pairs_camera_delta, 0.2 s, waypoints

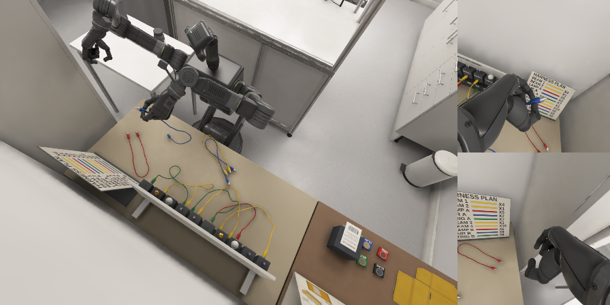R -544 -382 916, 3 65 76, -91 34 -26, 13, tips 17 27 106, 17 66 108, 6 44 74, -10 40 66, -21 39 59. L -326 -153 807, -88 13 46, 5 -93 37, 2, tips 17 -35 106, 19 -57 108, 7 -45 62, -10 -42 56, -22 -42 51. Base. Camera 1105, 9 -44 -89

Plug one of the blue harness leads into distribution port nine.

R: position x=+0 y=+0 z=+0 grip=-1 thumb thumb_x=+0 thumb_y=+0 thumb_z=+0 index index_x=+0 index_y=+0 index_z=+0 middle middle_x=+0 middle_y=+0 middle_z=+0 ring ring_x=+0 ring_y=+0 ring_z=+0 little little_x=+0 little_y=+0 little_z=+0 | L: position x=+27 y=+43 z=+33 rotation rx=+2.2 ry=-0.3 rz=-10.0 grip=-2 thumb thumb_x=+3 thumb_y=-19 thumb_z=-12 index index_x=+4 index_y=+19 index_z=-13 middle middle_x=+0 middle_y=+1 middle_z=+0 ring ring_x=+0 ring_y=+0 ring_z=+0 little little_x=+0 little_y=+0 little_z=+0 | base forward=+0 left=+0 turn_left=+0.0
